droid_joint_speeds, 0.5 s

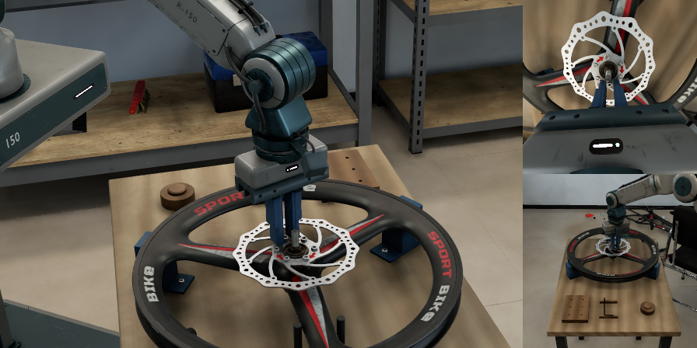R joints 18 57 6 64 -6 59 23, 699 -164 110, 0 0 -100, -56 -83 0, 13. Torso joints 555. Camera 1099 -1018 745, -39 77 -50, 90 42 -5

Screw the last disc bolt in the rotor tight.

[-0.01, 0.00, -0.02, 0.00, 0.02, 0.00, -0.06, 1.00, 0.000]
